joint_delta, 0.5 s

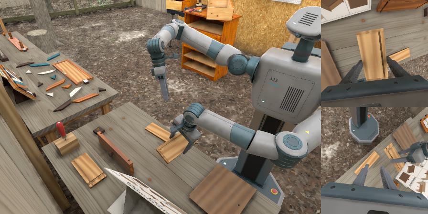R joints 22 104 -14 117 -60 83 -103, 400 -481 292, 4 30 -95, 81 55 21, 45. L joints 82 -15 -85 72 -95 78 -104, 513 -312 138, -7 -29 -96, -16 -94 29, 90. Torso joints 724. Base. Camera 1099 53 911, -61 -50 -62, -63 77 0

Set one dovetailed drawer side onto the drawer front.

R368458546395605408871500 L500487552476515450457490
